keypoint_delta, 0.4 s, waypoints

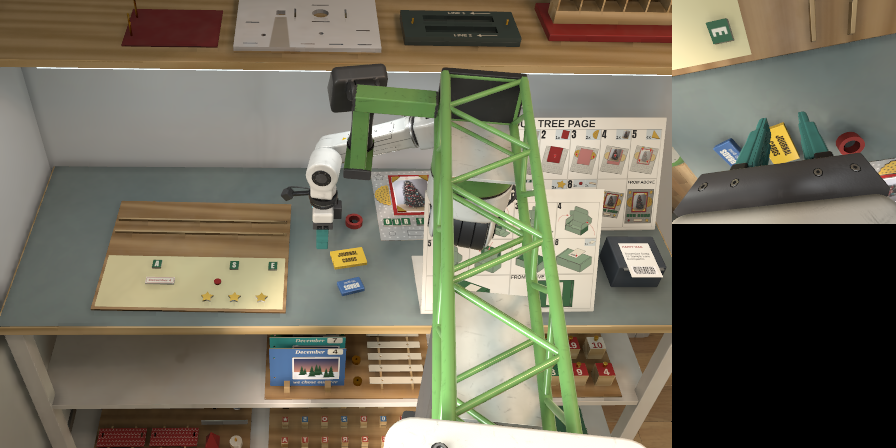R 10 1370 1374, 0 100 -1, -2 1 100, 40. Base. Camera 2225, 2 69 72, 100 -3 0

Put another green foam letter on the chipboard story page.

R378507441500501500502500500 B500500500
